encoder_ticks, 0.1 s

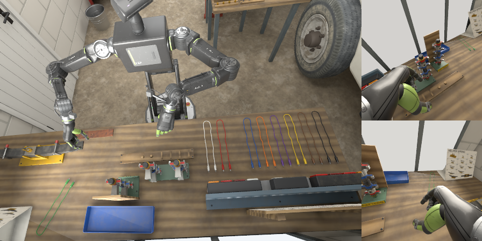R joints 38 76 -34 112 55 -62 78, 515 -382 208, 26 36 -90, 82 -58 1, 27, tips 15 17 124, 15 76 125, 6 44 74, -10 40 66, -21 39 60. L joints 92 44 -81 111 72 -63 69, 502 59 280, -6 -37 -93, -98 18 0, 39, tips 15 -9 125, 15 -84 126, 7 -44 75, -10 -40 66, -21 -39 59. Torso joints 438. Base. Camera 871 242 1167, -41 -7 -91, 6 99 -11
2483,2916,1656,3317,2673,1346,2939,27,15,17,124,15,76,125,6,44,74,-10,40,66,-21,39,60,3092,2545,1128,3308,2866,1332,2830,39,15,-9,125,15,-84,126,7,-44,75,-10,-40,66,-21,-39,59,438,0,0,2048

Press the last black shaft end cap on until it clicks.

done
